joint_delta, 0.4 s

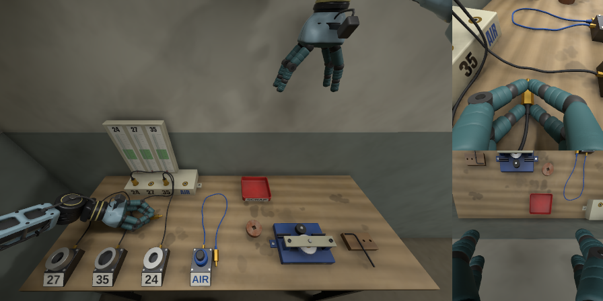R joints 139 13 -132 42 -40 110 109, 532 -203 457, 0 0 -100, 0 100 0, 112, tips 19 -66 131, 19 66 131, -19 66 131, -19 -66 131. L joints 74 86 -109 101 -32 46 167, 404 285 30, 19 -77 -61, -97 -24 0, 0, tips 18 7 130, 19 -7 130, -19 -10 131, -19 10 131. Torso joints 721. Base. Camera 138 1 579, 75 -1 -66, -1 -100 0

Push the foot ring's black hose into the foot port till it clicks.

L506505502512475495524503t500503501i500497501m500501500r500499500 B500500500
